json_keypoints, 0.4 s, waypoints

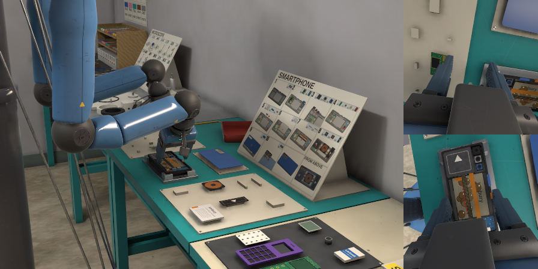R 351 -31 51, 2 56 -83, 100 -2 1, 70. L 405 123 57, 23 0 -97, -1 -100 0, 58. Base. Camera -170 -1396 585, 39 87 -31, 91 -41 0
{"right": {"points": [349.2, -98.4, 150.8, 306.2, -30.2, 51.1, 396.4, -32.3, 51.6]}, "left": {"points": [377.0, 123.0, 173.6, 404.6, 84.5, 56.7, 405.1, 162.1, 57.0]}, "base": [0.0, 0.0, 0.000]}

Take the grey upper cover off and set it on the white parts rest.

{"right": {"points": [350.5, -96.4, 133.2, 305.3, -28.3, 34.4, 395.6, -28.0, 34.5]}, "left": {"points": [310.0, 52.2, 165.2, 342.9, 13.3, 49.8, 343.3, 90.9, 49.8]}, "base": [-0.2, 0.0, 0.000]}
